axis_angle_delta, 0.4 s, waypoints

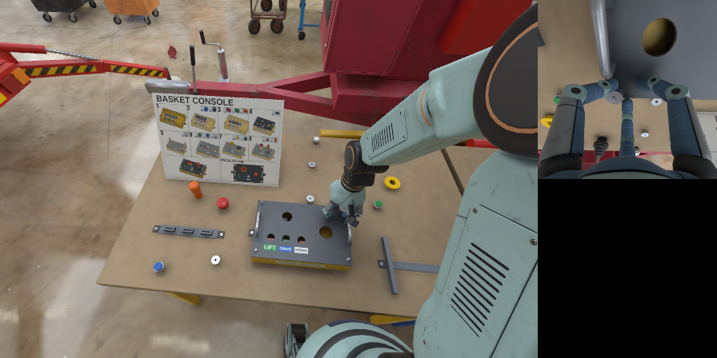R 378 40 79, 1 -1 -100, 48 88 0, 31, tips 0 -23 146, 20 12 147, -20 12 147. Base. Camera 41 218 701, 57 5 -82, 10 -100 0

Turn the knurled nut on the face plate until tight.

position: -0.1 -0.7 0.0; rotation: 0.68 0.65 -0.34 0.2; thumb: 0.0 0.0 0.0; index: -0.1 0.0 0.0; middle: 0.0 0.0 0.0
